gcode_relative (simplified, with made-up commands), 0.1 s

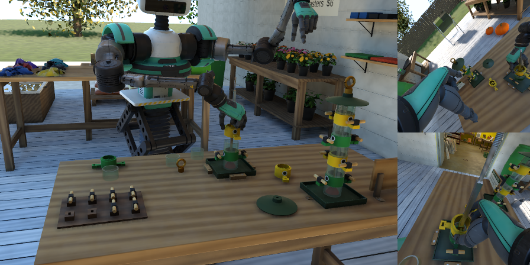R 519 48 169, -34 23 -91, 55 84 1, 34, tips 16 14 124, 15 80 126, 7 45 63, -10 43 56, -22 41 51. L 557 301 480, 0 -1 -100, -88 48 -1, 72, tips 15 12 123, 15 -106 124, 6 -43 74, -10 -40 66, -21 -39 60. Base. Camera 1486 -736 546, -79 52 -31, 54 84 3

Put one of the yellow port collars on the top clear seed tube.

T1 G91 G1 X0.3 Y0.2 Z-6.0 A0.0 B0.0 C0.0 S18.2
T2 G91 G1 X0.0 Y0.0 Z0.0 A0.0 B0.0 C0.0 S71.5
